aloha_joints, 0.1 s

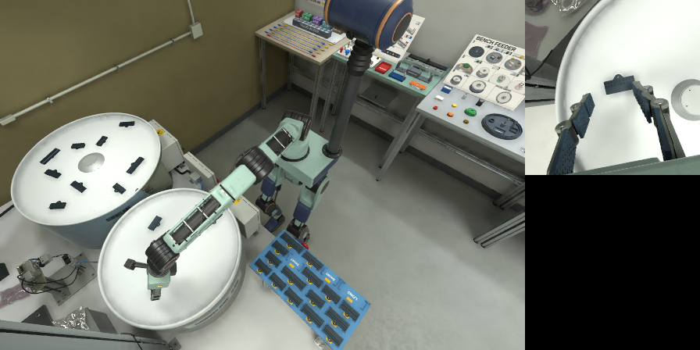R joints -20 64 -33 48 16 54 34, 792 25 76, 34 -23 -91, -54 -84 1, 66. Torso joints 424. Base. Camera 657 446 1011, -40 -41 -82, -70 72 -3
[-0.351, 1.120, -0.572, 0.835, 0.283, 0.944, 0.596, 0.48, 0.424, 0.000, 0.000, 0.000]

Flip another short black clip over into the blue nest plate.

[-0.283, 1.181, -0.567, 0.711, 0.291, 0.994, 0.605, 0.48, 0.424, 0.000, 0.000, 0.000]
